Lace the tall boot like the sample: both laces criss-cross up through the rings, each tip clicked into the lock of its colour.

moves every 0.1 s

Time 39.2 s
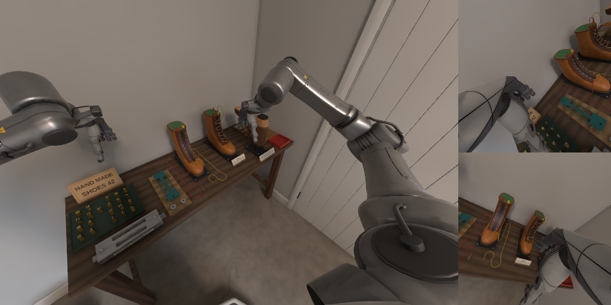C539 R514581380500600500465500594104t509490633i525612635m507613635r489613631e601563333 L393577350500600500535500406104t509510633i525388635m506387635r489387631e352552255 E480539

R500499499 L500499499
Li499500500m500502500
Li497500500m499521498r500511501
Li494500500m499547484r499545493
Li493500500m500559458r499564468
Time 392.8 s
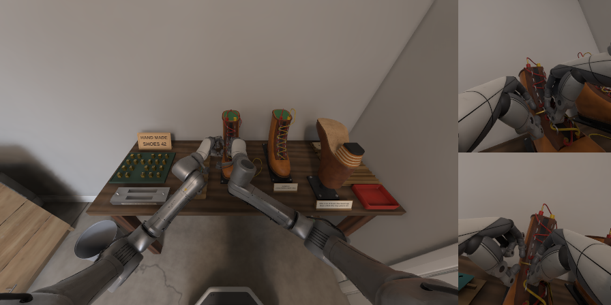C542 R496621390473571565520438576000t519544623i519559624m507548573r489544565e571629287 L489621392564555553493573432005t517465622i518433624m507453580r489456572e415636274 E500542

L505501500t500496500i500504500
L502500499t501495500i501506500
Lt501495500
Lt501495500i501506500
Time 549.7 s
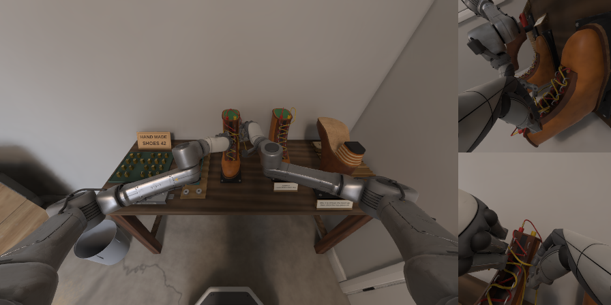C542 R509605399459564565500428570000t518539622i520554623m507549568r489547560e605594303 L489603390508520598400499508000t518456624i519442625m507452569r489454561e388603298 E500542

R500500505t500503499i500497499m500499501r500499501
Rm500499503r500499503
Rm500499504r500498504
hold
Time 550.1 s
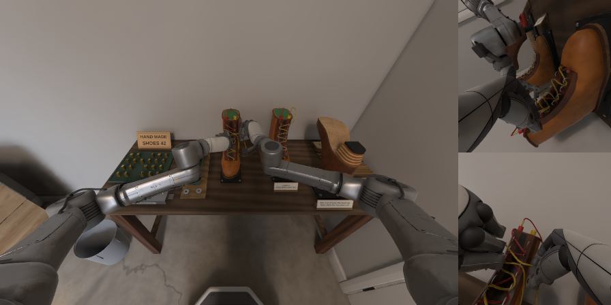C542 R509605401458564565499428570000t518539622i520554623m507548571r489545563e605594304 L489602390508520598400499508000t518456624i519442625m507452569r489454561e388603298 E500542

Rr500499502
Rm499500502
Rr500500501
R499499499
hold
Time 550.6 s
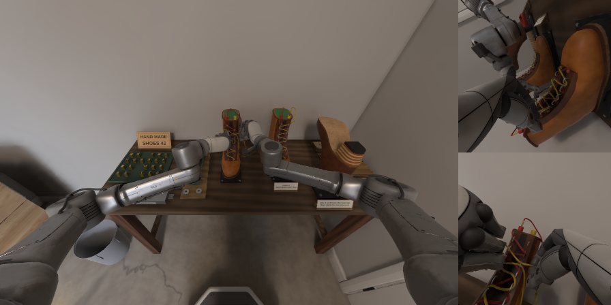C542 R509605400458564565499428570000t518539622i520554623m507547573r489545565e605594304 L489602390508520598400499508000t518456624i519442625m507452569r489454561e388603298 E500542

hold
hold
hold
hold
hold
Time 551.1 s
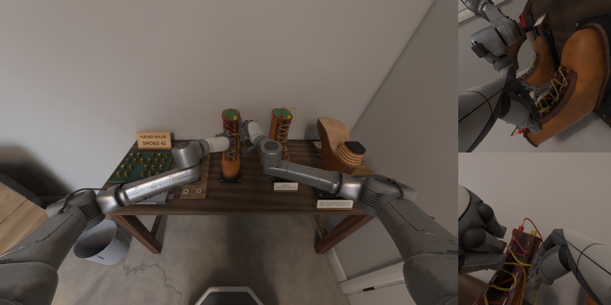C542 R509605401458564565499428570000t518539622i520554623m507547573r489545565e605594304 L489602390508520598400499508000t518456624i519442625m507452569r489454561e388603298 E500542

hold
R502499500
R505498500
R506498501
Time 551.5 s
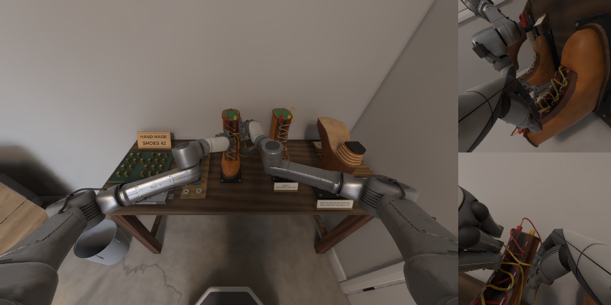C542 R510604401458564565499428570000t518539622i520554623m507547573r489545565e605593303 L489602390508520598400499508000t518456624i519442625m507452569r489454561e388603298 E500542

R505498501
R503498500
hold
hold
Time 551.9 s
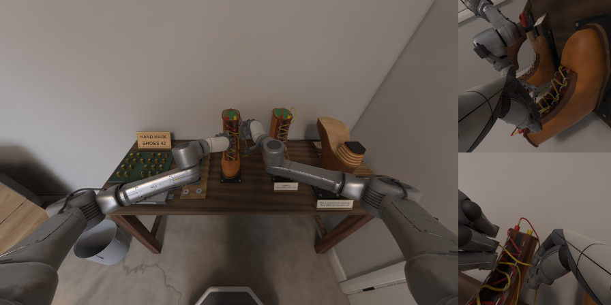C542 R511604401458564565499428570000t518539622i520554623m507547573r489545565e606593303 L489602390508520598400499508000t518456624i519442625m507452569r489454561e388603298 E500542

hold
hold
R500500501500505499500
R500500504500510498500
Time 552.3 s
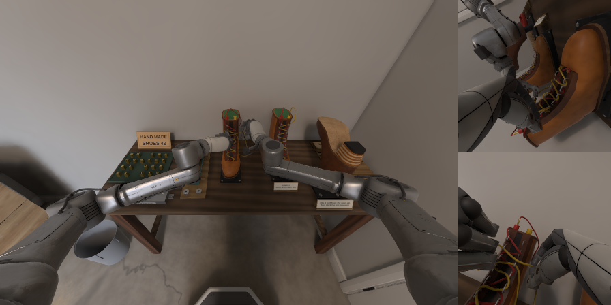C542 R512605402462564567502429570000t518539622i520554623m507547573r489545565e605593303 L489602390508520598400499508000t518456624i519442625m507452569r489454561e388603298 E500542

R499499505500512497500
R499499505501511497500e483501510
R499499503501507498500
hold
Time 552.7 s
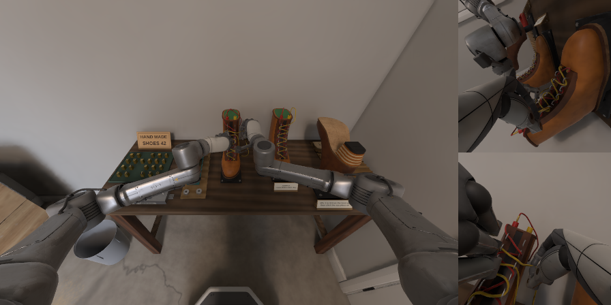C542 R512605404473565571508428569000t518539622i520554623m507547573r489545565e600594306 L489603390508520598400499508000t518456624i519442625m507452569r489454561e388603298 E500542

hold
hold
hold
hold
hold
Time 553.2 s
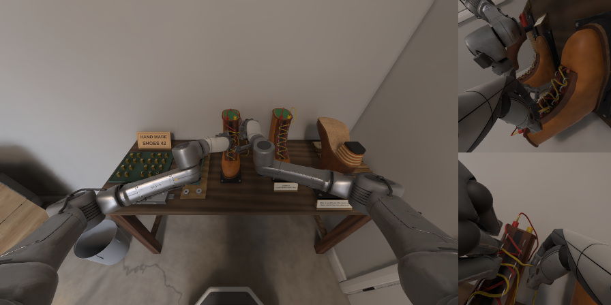C542 R512605404473565571508428569000t518539622i520554623m507547573r489545565e600594307 L489603390508520598400499508000t518456624i519442625m507452569r489454561e388603298 E500542

hold
Ri500499499m500500501r500500501
Rt500500499i500504500m500500502r500499503
Rt500498500i499510501m500501504r500499505
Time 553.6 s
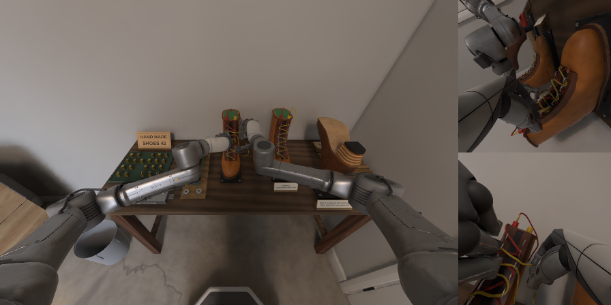C542 R512605404473565571508428569000t518539622i520555623m507547574r489544566e600594307 L489603390508520598400499508000t518456624i519442625m507452569r489454561e388603298 E500542

Rt499496500i498511500m500501504r500499505
Ri498509500m500500502
Ri499504500m500500502
Rm500500502
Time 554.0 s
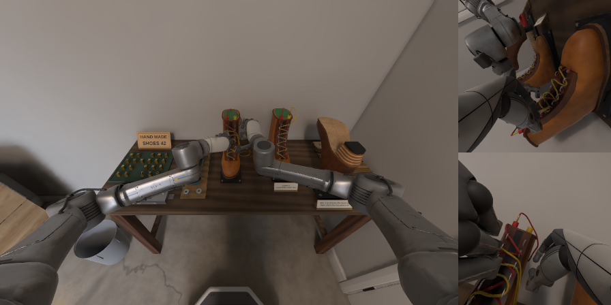C542 R512605404473565571508428569006t517535622i518566623m507548578r489543571e600594307 L489603390508520598400499508000t518456624i519442625m507452569r489454561e388603298 E500542

Rm500500502
R501498497
R503495495m500499501
R506492491499500500500 L501498498500496500500
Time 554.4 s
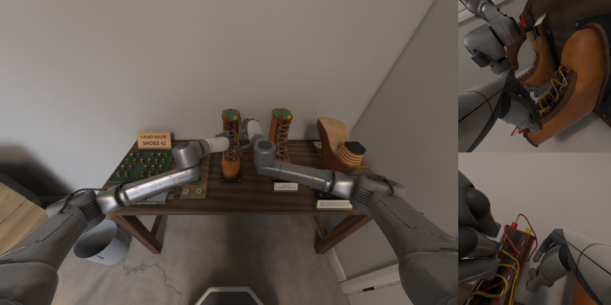C542 R513604403473565571508428569006t517535622i518567624m507547580r489543571e601594306 L489603390507520598400499508000t518456624i519442625m507452569r489454561e388603298 E500542

R509490487496500500500 L502497498500489500500
R508490486495499500500 L504496497498479499500t501491496
R505492487495497500500 L506494497497467498500t501491496m500499499
R503494489495496499500 L507493496497463495500t501491496
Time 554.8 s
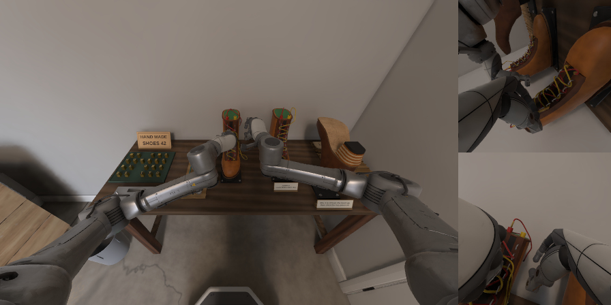C542 R515601398471570566506433574006t517535622i518567624m507547580r489543571e606590305 L490601389474524593404502473000t518456623i519442625m507452568r489454561e403613299 E500542

R502495489496495499500 L507493495499465490500t501491496e571526501
R500495489497494499500 L506495495504471484500t501491496e559522494
R499494489497494499500 L504497495510478480500t501491496e544521487
R499493489498494500500 L503499496516483477500t501491496e524513490
